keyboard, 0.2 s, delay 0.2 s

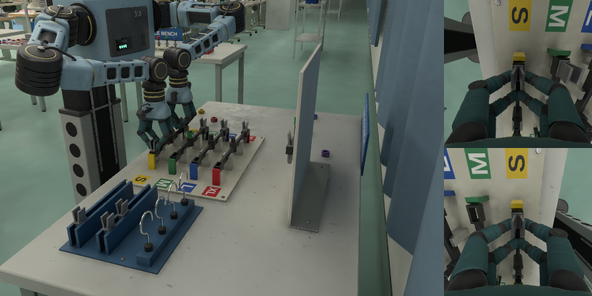R -192 453 1066, -1 100 -2, -95 0 32, 6, tips 19 -11 128, 19 11 129, -19 4 128, -19 -5 127. L -138 454 1227, 1 100 1, 95 0 -31, 6, tips 18 11 128, 19 -11 129, -19 -5 127, -19 5 127. Base. Camera 523, 0 40 92, 100 0 0

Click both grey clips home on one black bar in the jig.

R> r2 x6 L> r3 z9 thumb 0 2 0 index 0 -2 0 middle 0 -2 0 ring 0 2 0
